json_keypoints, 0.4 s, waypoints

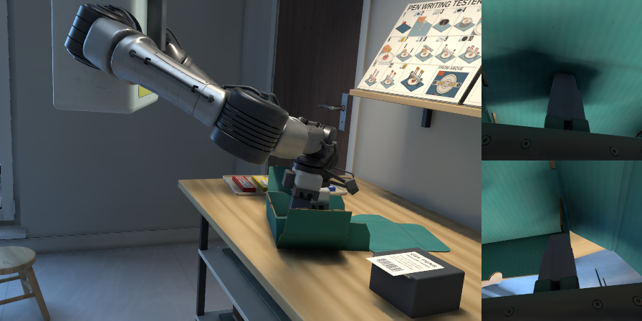R 460 -139 81, -15 -1 -99, 6 -100 0, 0. L 517 -2 15, 0 0 -100, 7 -100 0, 0. Base. Camera 336 -1218 422, -1 98 -21, 100 2 6
{"right": {"points": [478.5, -138.3, 199.9, 459.6, -129.0, 81.3, 460.9, -148.9, 81.3]}, "left": {"points": [517.0, -2.0, 134.8, 517.4, -12.3, 14.8, 516.1, 7.7, 14.8]}, "base": [0.0, 0.0, 0.000]}

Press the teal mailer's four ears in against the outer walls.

{"right": {"points": [468.7, -144.8, 231.9, 458.2, -134.9, 112.4, 459.5, -155.0, 112.3]}, "left": {"points": [515.7, -1.8, 124.0, 516.2, -12.1, 4.0, 515.0, 8.1, 3.9]}, "base": [-0.1, 0.1, 0.000]}
